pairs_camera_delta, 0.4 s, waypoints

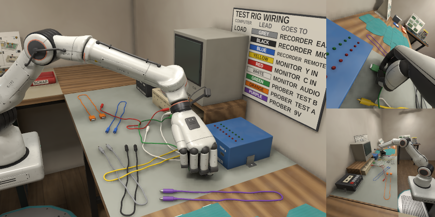R 118 194 849, 8 92 39, 36 34 -87, 0, tips 25 55 154, 27 77 156, 9 62 100, -14 57 89, -30 56 80. Base. Camera 519, 0 -92 -40

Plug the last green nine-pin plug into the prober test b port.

position x=+3 y=+5 z=+0 rotation rx=+2.8 ry=-0.4 rz=+0.9 thumb thumb_x=+1 thumb_y=+6 thumb_z=-3 index index_x=+0 index_y=-5 index_z=-3 middle middle_x=+0 middle_y=+0 middle_z=-7 ring ring_x=+0 ring_y=+1 ring_z=-7 little little_x=+0 little_y=+2 little_z=-6 | base forward=+0 left=+0 turn_left=+0.0
